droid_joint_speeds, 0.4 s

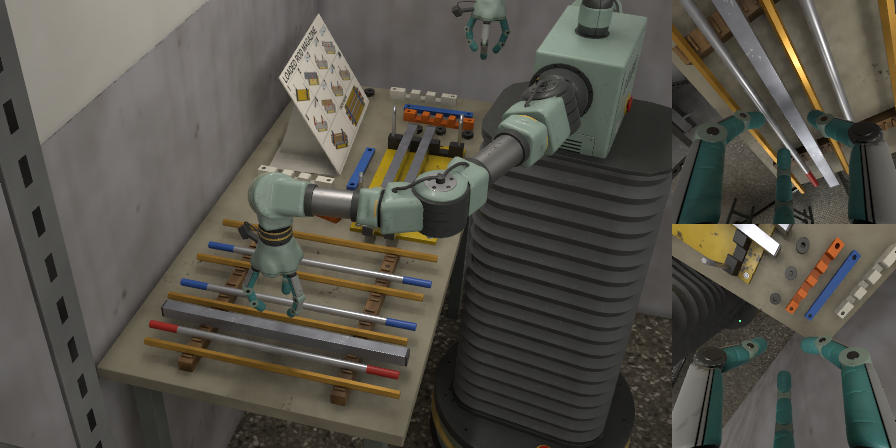R joints 130 71 -117 133 -109 110 -79, 331 -328 235, 0 0 -100, 22 -98 0, 45, tips 0 -30 147, 27 15 146, -26 16 147. L joints 69 79 -69 68 -128 108 -127, 403 659 111, 0 0 -100, 17 -99 0, 54, tips 0 39 147, 29 -17 147, -29 -17 147. Torso joints 389. Base. Camera -200 1649 1119, 36 -73 -58, -90 -44 0

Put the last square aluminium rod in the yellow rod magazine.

[0.00, 0.00, 0.00, 0.00, 0.00, 0.00, 0.00, 0.69, 0.000, 0.000, 0.000, 0.000, 0.000, 0.000, 0.000, 0.000, 0.000, -0.10, -0.02, 0.00, -0.03, 0.08, -0.13, 0.05, 0.72, 0.000, -0.009, -0.002, -0.006, 0.004, -0.002, 0.006, 0.004, -0.002, 0.000, 0.000, 0.000, 0.000]
